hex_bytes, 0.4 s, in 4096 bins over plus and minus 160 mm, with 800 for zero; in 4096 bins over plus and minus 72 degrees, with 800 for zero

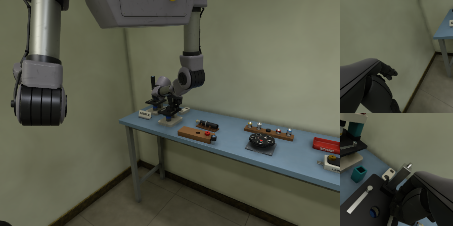R 7 461 1217, 4 100 5, 60 -6 80, 0, tips 14 41 123, 20 47 123, 5 59 125, -12 43 56, -28 40 51. L -518 306 789, 1 100 1, 46 1 -89, 96, tips 15 12 123, 26 -105 124, 5 -106 125, -16 -106 122, -40 -102 103. Base. Camera 561, -2 37 93, 100 4 0

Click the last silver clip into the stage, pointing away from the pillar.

8018037CB800800800FFF800800800800800800800800800800800800800800800800800800800800800000800800800800800800800800800800800800800800800800800800
